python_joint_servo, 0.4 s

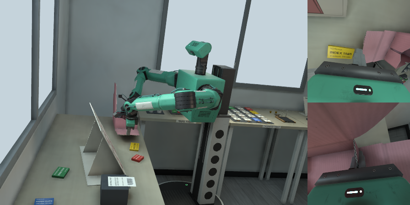R joints 84 62 -111 129 -148 62 -84, 534 -261 20, 60 4 -80, -11 -98 -13, 2. L joints 103 44 -116 109 106 -55 48, 538 147 75, -4 -33 -94, -13 -93 34, 0. Torso joints 576. Base. Camera 942 1789 737, -30 -92 -26, -95 28 12
right.servo_j([1.473, 1.079, -1.936, 2.254, -2.584, 1.081, -1.471])
right.gripper.move(0.002)
left.servo_j([1.790, 0.775, -2.022, 1.909, 1.856, -0.967, 0.841])
left.gripper.move(0.000)
torso.move(0.576)
base.move(0.000, 0.000, 0.000)

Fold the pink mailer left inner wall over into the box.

right.servo_j([1.461, 1.073, -1.936, 2.253, -2.615, 1.091, -1.451])
right.gripper.move(0.000)
left.servo_j([1.707, 0.703, -2.059, 1.877, 1.785, -0.858, 0.909])
